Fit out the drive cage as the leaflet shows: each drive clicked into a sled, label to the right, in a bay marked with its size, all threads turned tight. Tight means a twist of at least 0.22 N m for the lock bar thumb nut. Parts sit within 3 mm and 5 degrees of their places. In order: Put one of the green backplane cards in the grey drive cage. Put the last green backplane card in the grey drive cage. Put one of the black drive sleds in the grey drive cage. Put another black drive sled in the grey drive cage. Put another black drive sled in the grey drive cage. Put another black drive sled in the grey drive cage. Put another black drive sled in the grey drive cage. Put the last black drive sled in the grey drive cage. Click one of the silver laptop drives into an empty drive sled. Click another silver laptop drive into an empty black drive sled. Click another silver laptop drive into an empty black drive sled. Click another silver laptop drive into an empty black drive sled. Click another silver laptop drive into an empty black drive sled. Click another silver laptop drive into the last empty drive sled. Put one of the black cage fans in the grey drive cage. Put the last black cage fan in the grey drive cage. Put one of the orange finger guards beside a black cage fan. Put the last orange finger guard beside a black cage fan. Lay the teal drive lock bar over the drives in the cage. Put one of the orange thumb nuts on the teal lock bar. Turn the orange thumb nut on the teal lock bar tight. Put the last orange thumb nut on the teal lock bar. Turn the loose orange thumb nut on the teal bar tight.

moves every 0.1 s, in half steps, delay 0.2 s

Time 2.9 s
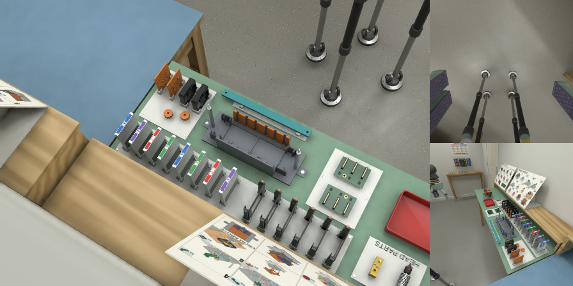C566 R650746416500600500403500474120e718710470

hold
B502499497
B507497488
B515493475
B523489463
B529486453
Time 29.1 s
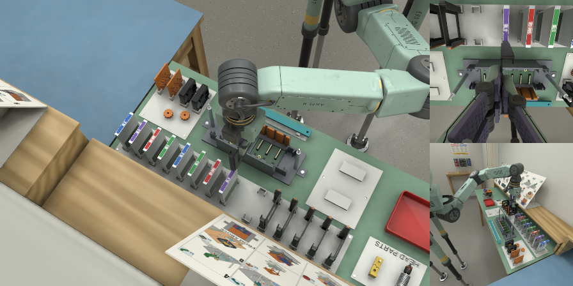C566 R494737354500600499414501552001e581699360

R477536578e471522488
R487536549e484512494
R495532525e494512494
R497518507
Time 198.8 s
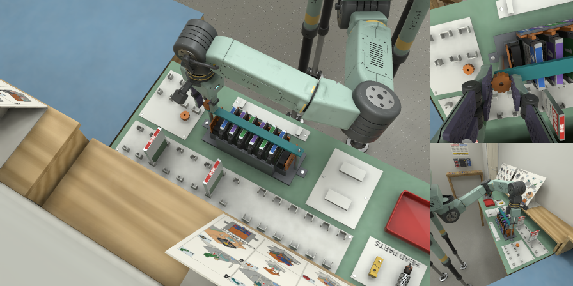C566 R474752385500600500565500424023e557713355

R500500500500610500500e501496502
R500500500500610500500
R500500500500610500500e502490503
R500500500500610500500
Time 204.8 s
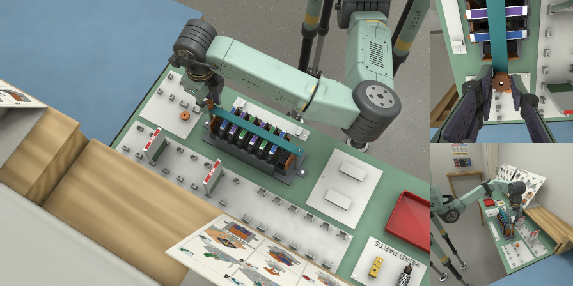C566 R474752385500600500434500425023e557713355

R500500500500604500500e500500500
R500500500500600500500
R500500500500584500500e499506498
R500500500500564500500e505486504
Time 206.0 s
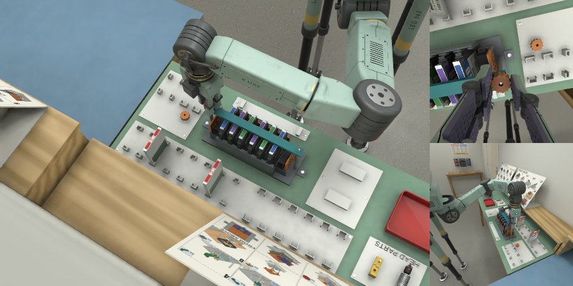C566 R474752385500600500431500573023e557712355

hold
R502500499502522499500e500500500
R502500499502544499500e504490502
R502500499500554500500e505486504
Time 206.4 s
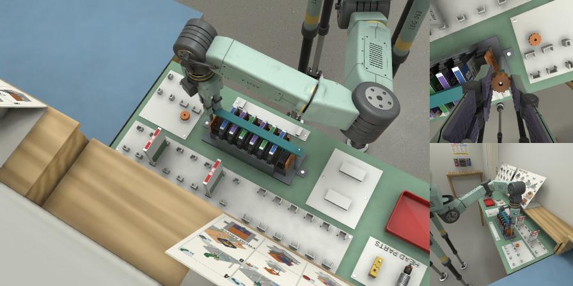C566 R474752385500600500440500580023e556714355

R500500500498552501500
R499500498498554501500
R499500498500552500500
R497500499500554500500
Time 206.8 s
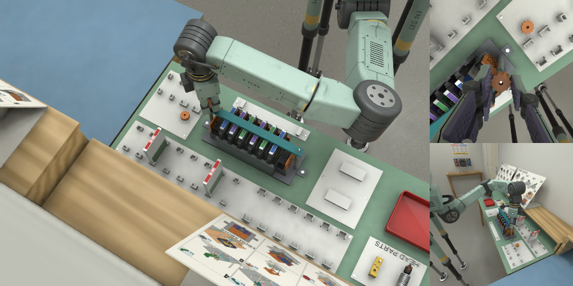C566 R475752385500600500474500596023e557712355

R497500499500552500500
R497500499500534500500
R500500500
hold
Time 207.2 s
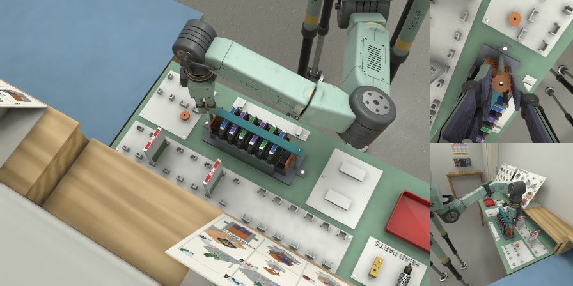C566 R474752385501600500510500599023e555716354

hold
R502500499500502500510
R502500499500502500509
hold
hold
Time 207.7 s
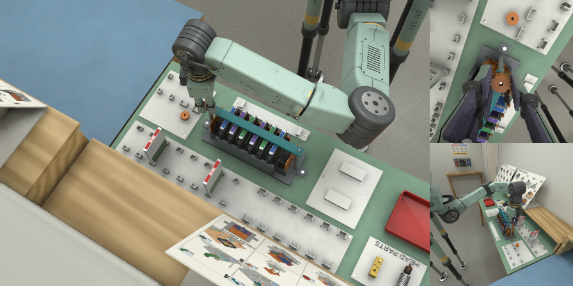C566 R474752385501600500512500599024e555717354

hold
hold
R498482501
R497466502500496500500
R494468502498480501500
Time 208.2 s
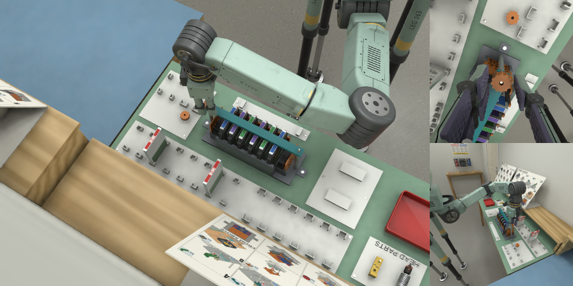C566 R475752385501600500513500599032e555717354

R491480504500462500506
R489488505500442500500e499466513
R489494505500428500500e502464513
R489496505500424500500e501468512
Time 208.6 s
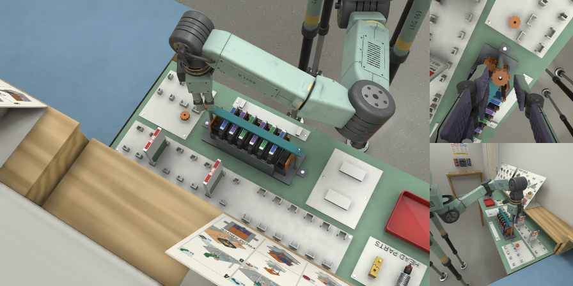C566 R473746386500600500498500600032e554712356

R489498505500424500500e501470512
R489502505500424500500
R488500503500424500500
R491500504500424500500e493492504
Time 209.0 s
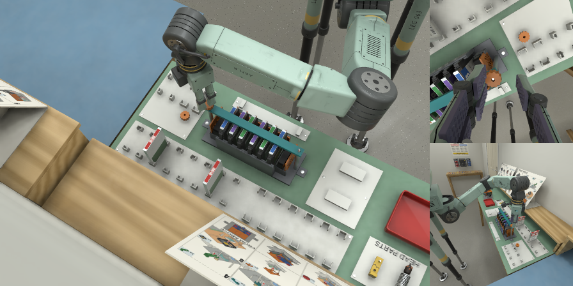C566 R471745387501600500444500583038e554705358

R491500504498424501500e493502500
R489500505498424501500e494492506
R489500505500422500500e491502501
R491500504500422500500e491502501
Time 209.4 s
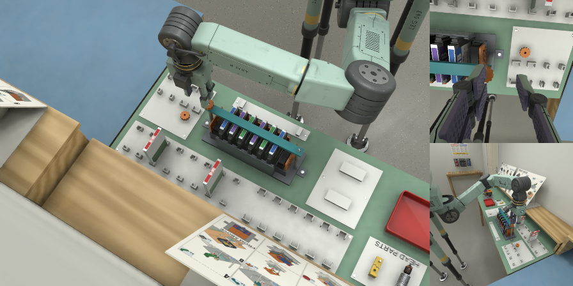C566 R468745388500600500408500539038e552702360

R491502504500422500500e491504501
R491500504500422500500e491504501
R491498504500422500500e494492506
R491500504500424500500e491502501
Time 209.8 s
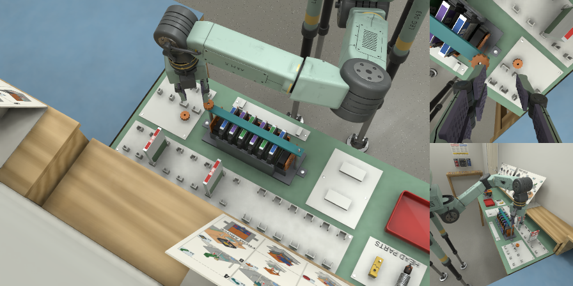C566 R466745389500600500402500481038e550702361

R491500504498422501500e491504501
R491502504498424501500e494492506
R492500506500422500500e491502501
R491500504500424500500e491502501
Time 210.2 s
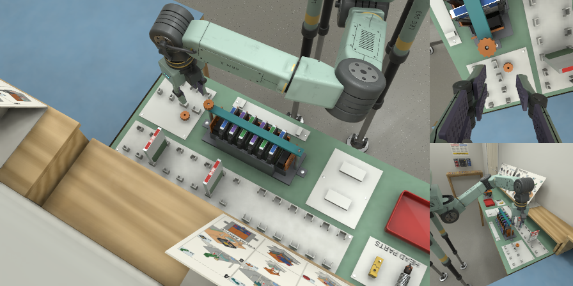C566 R464745390500600500429500429038e548702361

R489502502500424500500e489502502
R491500504500424500500e488506501
R490500507500424500500e492496506
R489500505500422500500e489502502
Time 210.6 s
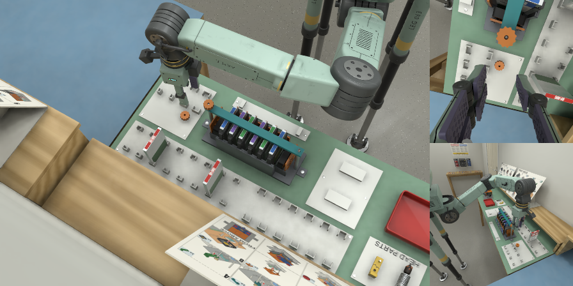C566 R462745390500600500481500402038e546701362

R491500504500424500500e488506501
R491502504500424500500e493496504
R491504504498422501500e489504502
R492504506498424501500e491504501
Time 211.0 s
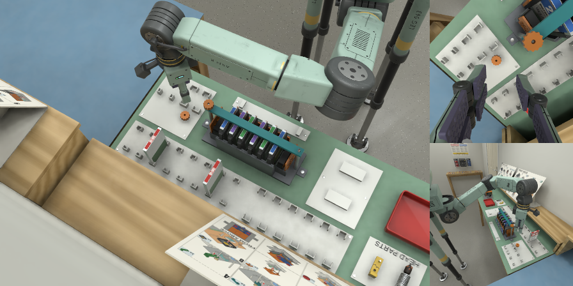C566 R460745391500600500538500407038e543702362

R491506504500426500500e494492506
R489512505500438500500e492496506
R489520505500454500500e485520496
R491534504500474500500e486532490
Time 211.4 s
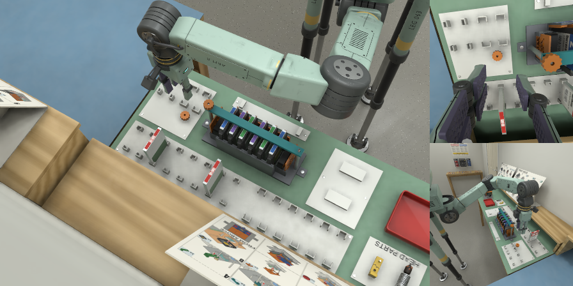C566 R457746392500600500583500444038e541701363

R495548503
R498554501
R500554500
R500554500
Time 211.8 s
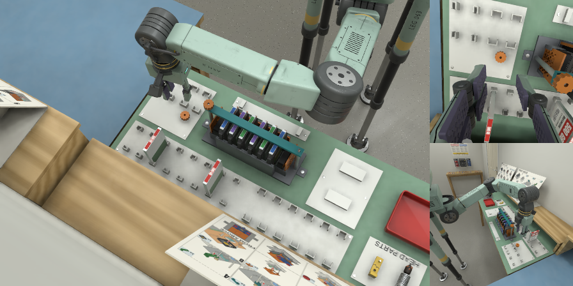C566 R456753393500600499593499463038e539706362

R500554500
R500554500
R500554500
R500546500
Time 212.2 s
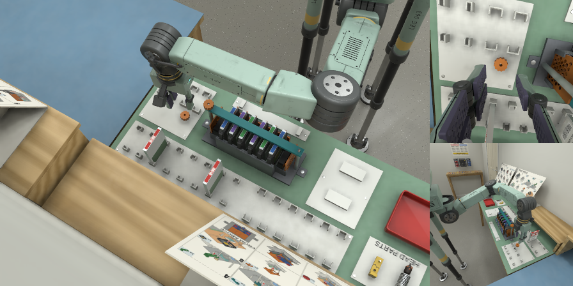C566 R455765393500600499593500463038e539711360

R500538500
R500522500
hold
hold
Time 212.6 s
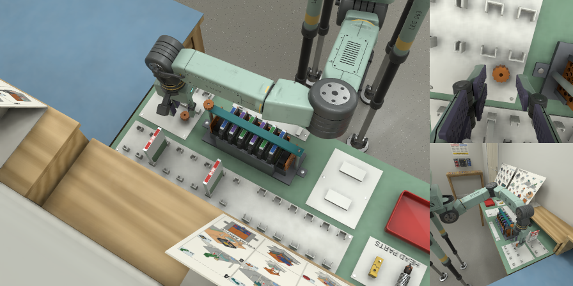C566 R455776393500600500593500463038e539716359

R500500500
hold
R500506500
R500514500
R500520500
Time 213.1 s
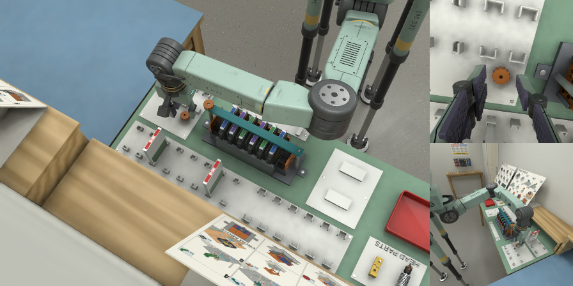C566 R456777393500600500593500463038e539716359

R498522501
R498518501
hold
hold
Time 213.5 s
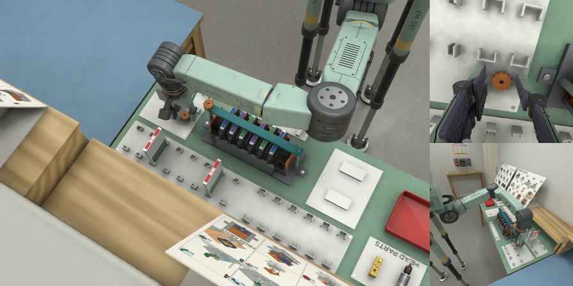C566 R455781393500600500593500463038e538718358

R502498499501500502462
hold
R500500500
hold
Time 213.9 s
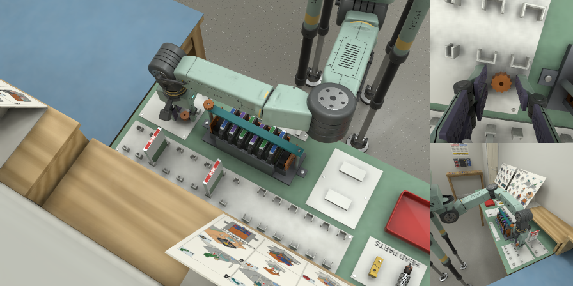C566 R456781393500600500593500463034e539718358

hold
hold
hold
hold
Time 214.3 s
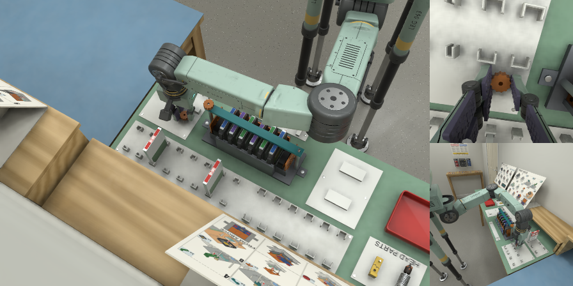C566 R455781393500600500593500463023e539719358

hold
hold
R500482500
R502460499500498500500
R507428496500490500500
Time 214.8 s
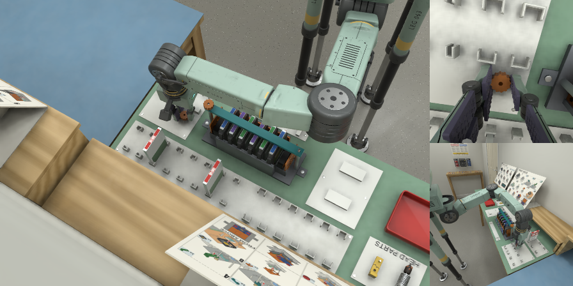C566 R455781393500600500593500463023e539719358

R512406492500480500500e513460508
R518396488499468498500
R524398486501460497500
R534406482502452499500
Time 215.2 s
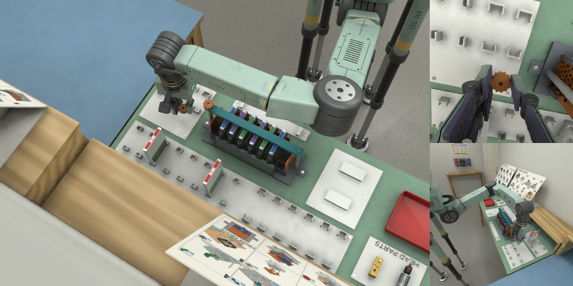C566 R457767393499600500595501470023e541712359

R547420473500444500500e546468501
R567450460499442498500e563494487
R585478451501440497500e585498484
R593494445502440499500
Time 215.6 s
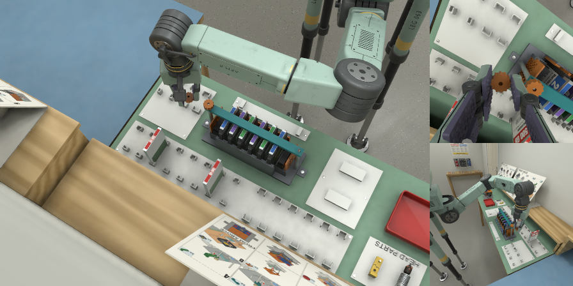C566 R464747388499600500600501506023e549702361

R593498445502442499500
R593500448501444497500
R593502448501444497500
R594502447501444497500e599498516
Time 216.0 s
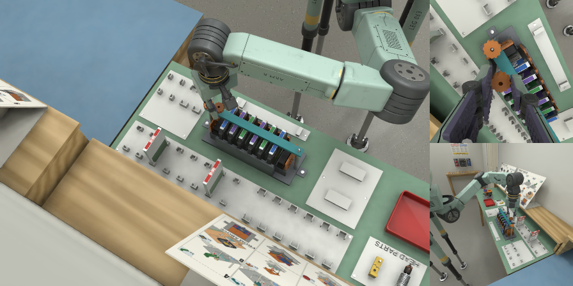C566 R484743377499600500587501549023e571700359

R592500446500446500500e595502521
R592500446500450500500e593502527
R593500445501454497500e588502531
R587500450501460497500e576504531
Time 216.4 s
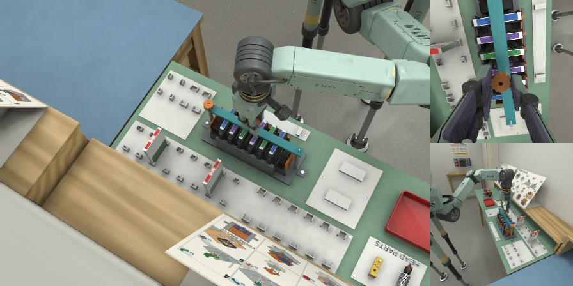C566 R504743366499600500560500580023e593699363

R578506455499466498500e568508529
R551516471499480498500
R524524486
R508518494
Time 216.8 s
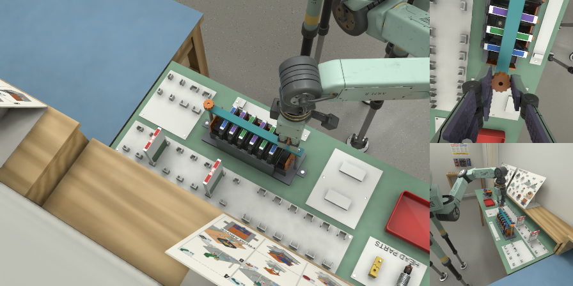C566 R523744355500600500532500595023e611701370

R503508498500500500500
R500500500
hold
hold
